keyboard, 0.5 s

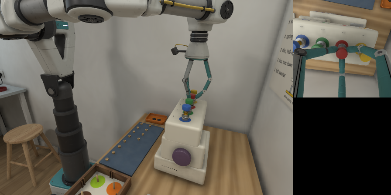R 183 218 584, 0 100 0, 72 0 70, 23, tips 0 -18 199, 15 10 199, -16 9 199. Base. Camera 500, 0 36 93, 100 -1 0

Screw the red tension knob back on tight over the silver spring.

> w1 q53 z6 thumb 0 -5 1 index 6 3 1 middle -5 3 1
